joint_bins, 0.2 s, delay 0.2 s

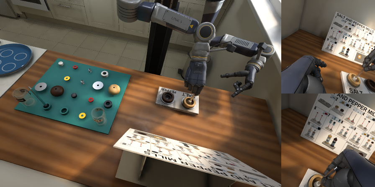R joints -22 77 -90 59 40 -71 98, 504 231 969, 2 21 -98, 100 -6 1, 0, tips 15 37 124, 16 56 125, 6 45 63, -10 42 56, -22 42 51. L joints 79 15 -18 84 71 -93 -12, 403 391 951, 30 -81 -50, -94 -34 0, 72, tips 15 12 123, 15 -106 124, 6 -44 74, -10 -40 66, -22 -39 59. Torso joints 652. Base. Camera 928 48 1463, -57 -8 -82, -24 97 7

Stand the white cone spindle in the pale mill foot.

128 128 128 129 128 128 128 23 128 124 128 127 133 128 128 126 130 128 128 130 128 127 130 128 128 128 128 128 128 128 191 128 128 128 128 128 128 128 128 128 128 128 128 128 128 128 128 128 128 128
